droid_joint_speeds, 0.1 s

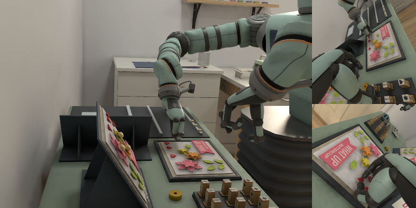R joints 84 31 -78 92 102 -53 -3, 453 82 823, 0 -1 -100, -1 100 -1, 4, tips 15 27 91, 15 50 91, 5 36 57. L joints 62 114 -67 119 150 -51 -47, 398 361 934, 0 0 -100, -47 88 0, 25, tips 13 -13 91, 13 -65 92, 6 -36 63. Torso joints 194. Base. Camera 658 920 1152, -17 -95 -26, -99 16 5

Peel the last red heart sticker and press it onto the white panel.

[-0.07, -0.06, -0.03, -0.07, -0.08, 0.05, -0.04, 0.98, 0.000, 0.000, 0.000, 0.000, 0.000, 0.000, 0.000, 0.000, 0.000, 0.00, 0.00, -0.01, -0.01, 0.02, 0.00, -0.02, 0.68, 0.000, 0.000, 0.000, 0.000, 0.000, 0.000, 0.000, 0.000, 0.000, 0.000, 0.000, 0.000, 0.00]
